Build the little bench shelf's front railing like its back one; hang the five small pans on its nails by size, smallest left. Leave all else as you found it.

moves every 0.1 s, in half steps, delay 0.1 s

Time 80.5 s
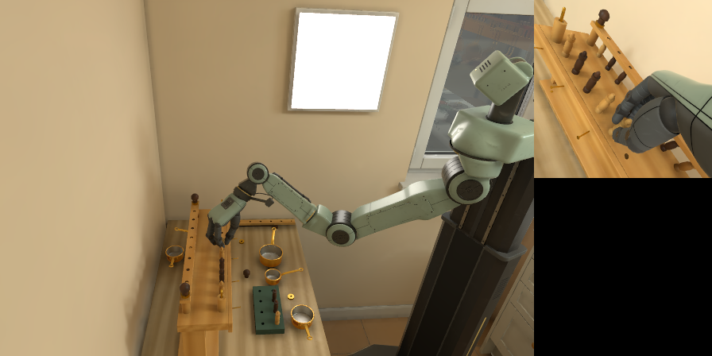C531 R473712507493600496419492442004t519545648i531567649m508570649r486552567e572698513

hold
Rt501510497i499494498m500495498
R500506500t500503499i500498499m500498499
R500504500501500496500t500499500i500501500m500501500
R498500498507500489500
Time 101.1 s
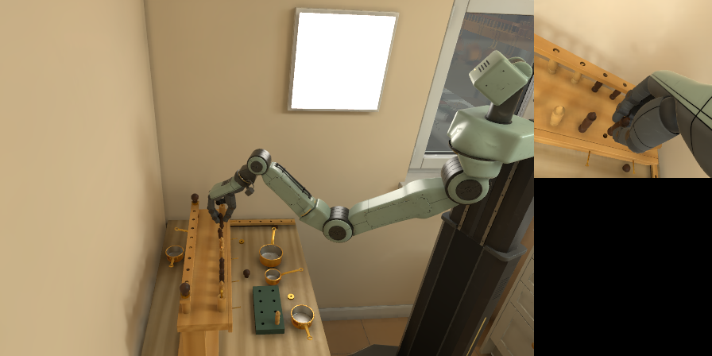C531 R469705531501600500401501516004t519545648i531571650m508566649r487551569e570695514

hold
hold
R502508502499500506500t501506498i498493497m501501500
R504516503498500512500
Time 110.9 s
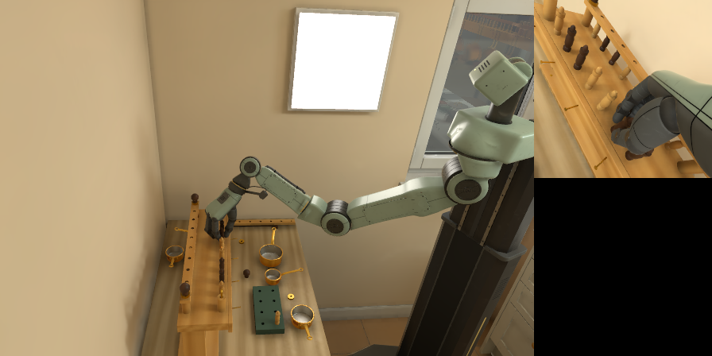C531 R471715520500600500419500441009t520542648i531569649m508570649r487552568e568691519

Rt500491500i500510500m500510501r500498505
Ri500511500m500511501r500499506
R500500500t500495500i500506500m500505500r500499506
Rr500499506
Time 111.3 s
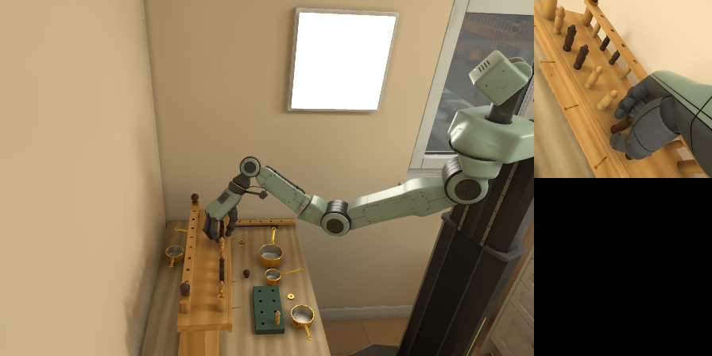C531 R471715520500600500419500441028t520534648i531580649m508581650r487551573e568691519

R500502500t500499500m500499500r500498505
Rr500498504
hold
hold
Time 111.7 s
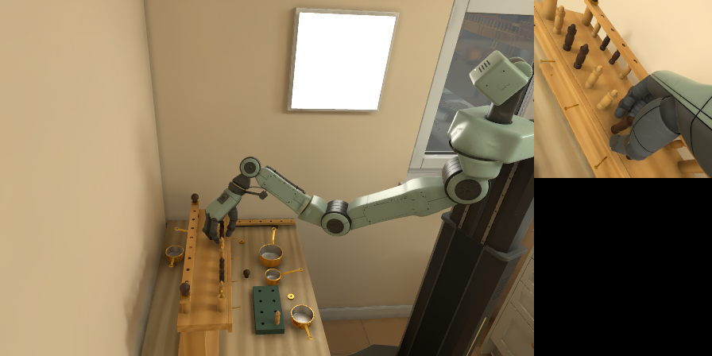C531 R471715520500600500419500441029t519533648i531581649m508581649r487548579e568691519

R502480500
R502462500
R500448500
R500444498
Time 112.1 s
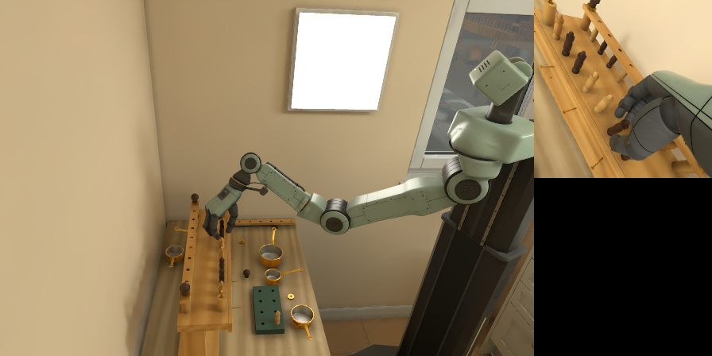C531 R471710520500600500419500441029t519533648i531581649m508581650r487548580e567690519

R500450498
R500462500
R500480500
hold
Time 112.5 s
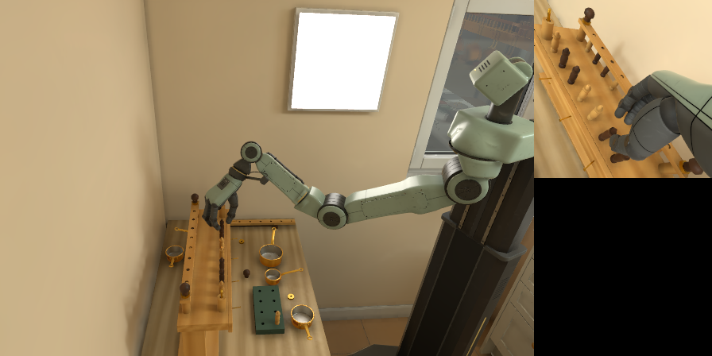C531 R471700520500600500419500441029t519533648i531581649m508581650r487548580e565685520

hold
hold
R503486492498498500500
R507474479498496500500
R518478451498488498500
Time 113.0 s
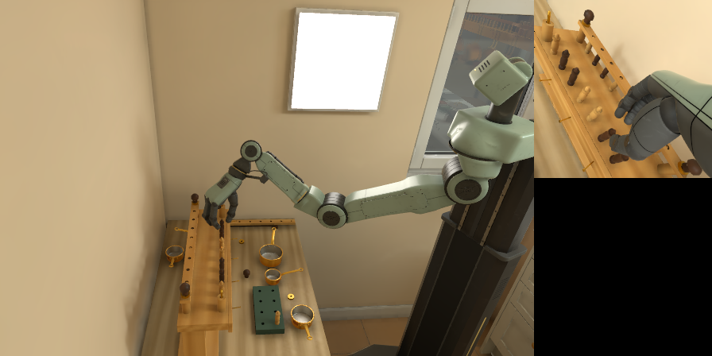C531 R471700519500600500419500441029t519533648i531581649m508581650r487548580e564684520

R530494423496482499500
R544508408496476499500
R556518404496472499500
R567532411496472499500
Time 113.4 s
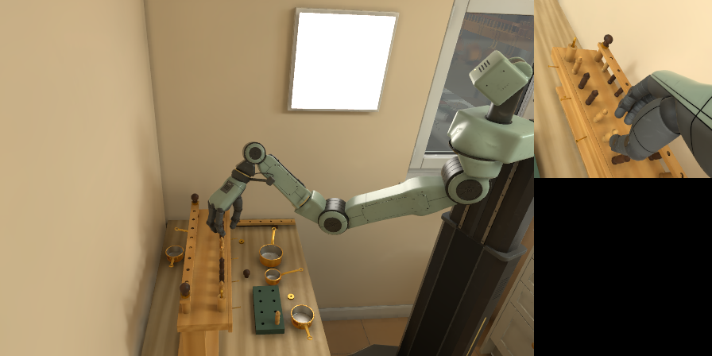C531 R477697504500600498428499431029t519533648i531581649m508581650r487548580e565688514

R575546424496474499500
R579562441496476501500
R581574457496478502500
R582584475498484502500
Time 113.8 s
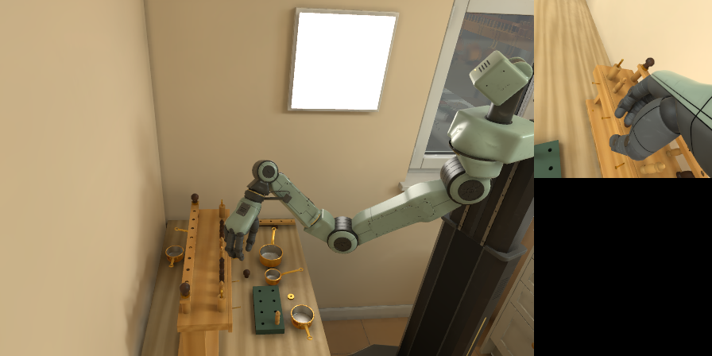C531 R493706487500600496443497418029t519533648i531581649m508581650r487548580e574702507

R577592490500490502500
R570598499502492502500
R565600502504492501500
R558602497504490499500
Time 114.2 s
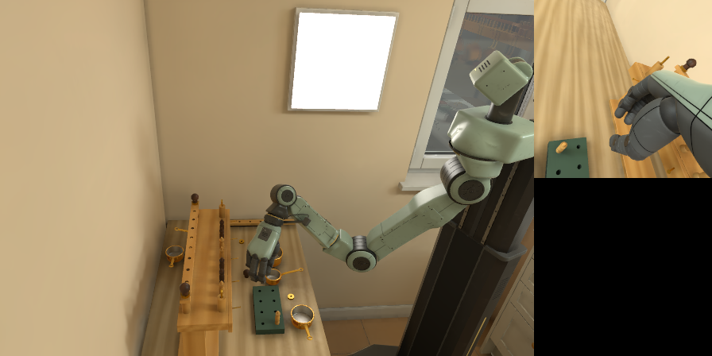C531 R510726483498600496451495413029t519533648i531581649m508581650r487548580e592718504

R551602489506488497500
R537592487505490495500
R521578487503492496500
R509558493
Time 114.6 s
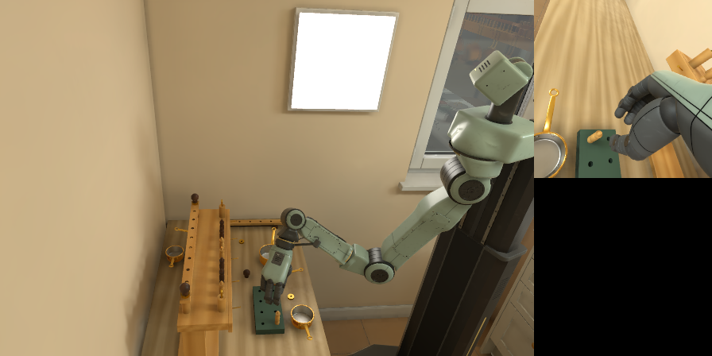C531 R521748482499600499458499409029t519533648i531581649m508581650r487548580e607727501

R504540498
R500520500
hold
hold
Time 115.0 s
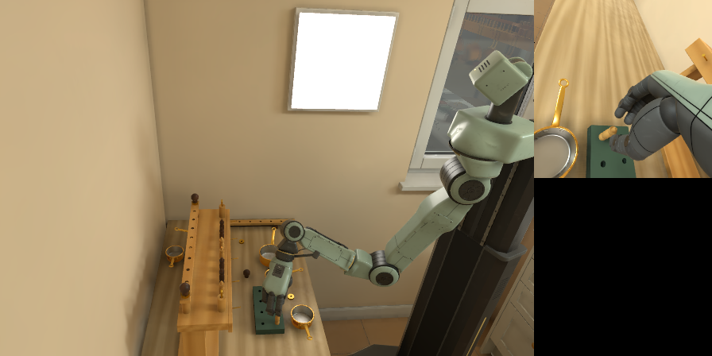C531 R522758481500600500459500409029t519533648i531581649m508581650r487548580e610728500

hold
hold
R500514498
R502528498
R502536498
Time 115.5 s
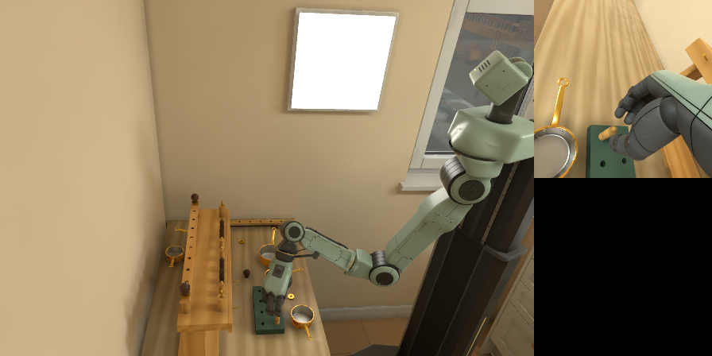C531 R522759481500600500459500409029t519533648i531581649m508581650r487548580e610728500

R500536500t500501500m500499500
R500532500t500504500i500497500m500496500
R500524500t500508500i500493500m500492500
R502514500t500510500i500490500m500490500
